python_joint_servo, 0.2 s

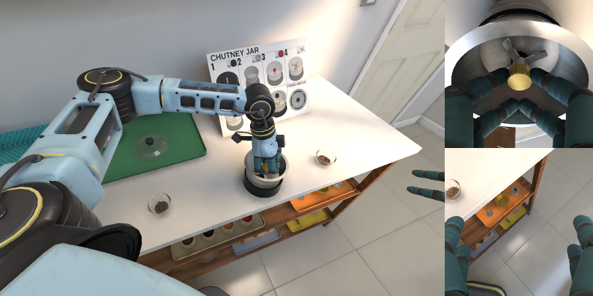R joints 43 60 -31 122 -125 82 -55, 539 -251 191, 63 11 -77, 17 -99 0, 112, tips 19 -66 131, 19 66 131, -19 66 131, -19 -66 131. L joints 87 45 -95 103 -86 68 66, 483 107 79, 6 -29 -95, 98 18 0, 18, tips 19 18 131, 19 -17 131, -19 -7 127, -19 7 127. Torso joints 687. Base. Head 32 48. Camera 120 42 546, 56 36 -74, 54 -84 0
right.servo_j([0.743, 1.044, -0.543, 2.137, -2.188, 1.426, -0.956])
right.gripper.move(0.112)
right.move_thumb(0.019, -0.066, 0.131)
right.move_index(0.019, 0.066, 0.131)
right.move_middle(-0.019, 0.066, 0.131)
right.move_ring(-0.019, -0.066, 0.131)
left.servo_j([1.527, 0.794, -1.654, 1.795, -1.509, 1.184, 1.158])
left.gripper.move(0.018)
left.move_thumb(0.019, 0.018, 0.131)
left.move_index(0.019, -0.017, 0.131)
left.move_middle(-0.019, -0.007, 0.127)
left.move_ring(-0.019, 0.007, 0.127)
torso.move(0.687)
base.move(0.000, 0.000, 0.000)
head.move(0.566, 0.838)

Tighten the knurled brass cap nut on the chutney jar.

right.servo_j([0.742, 1.045, -0.542, 2.138, -2.187, 1.425, -0.956])
left.servo_j([1.495, 0.703, -1.607, 1.624, -1.346, 1.366, 0.358])
left.gripper.move(0.004)
left.move_thumb(0.019, 0.012, 0.129)
left.move_index(0.019, -0.008, 0.128)
left.move_middle(-0.019, -0.009, 0.128)
left.move_ring(-0.019, 0.009, 0.128)
head.move(0.563, 0.836)
